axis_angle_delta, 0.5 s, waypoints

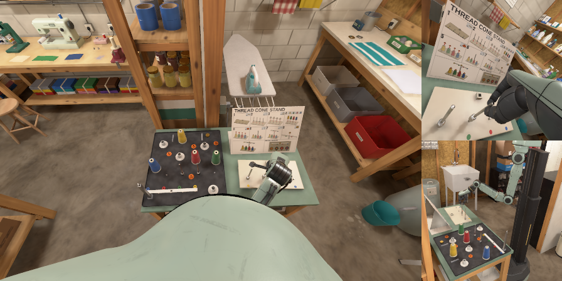R 531 -206 981, 8 -3 -100, 93 -36 8, 0, tips 20 45 149, 22 67 150, 8 54 76, -14 51 68. Base. Head 12 54. Camera 101 14 1747, 57 12 -81, 20 -98 0

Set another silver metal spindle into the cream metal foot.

position: -0.1 -0.2 -0.5; thumb: 0.2 1.1 -0.3; index: 0.2 -1.1 -0.4; middle: 0.0 -0.1 0.1; ring: 0.0 -0.1 0.0
base: 0.0 0.0 -0.1
